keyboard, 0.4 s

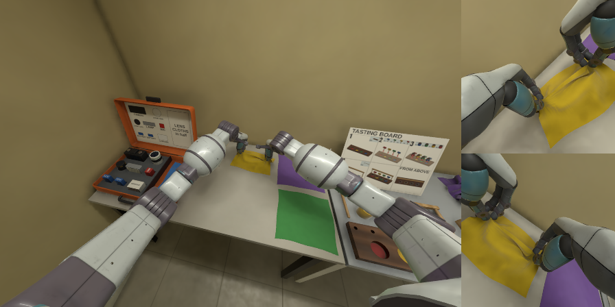R 223 665 627, 0 100 1, 17 -1 99, 0, tips 23 51 151, 31 70 154, 5 70 154. L 61 664 686, -1 100 0, -49 0 -87, 0, tips 25 -53 151, 30 -72 155, 6 -61 152. Base. Head -5 45. Camera 1524, 0 71 71, 100 0 0

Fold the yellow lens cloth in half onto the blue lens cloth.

R> d1 r2 thumb 0 1 0 index -1 -2 0 middle 0 -2 0 L> r2 index 0 2 -1
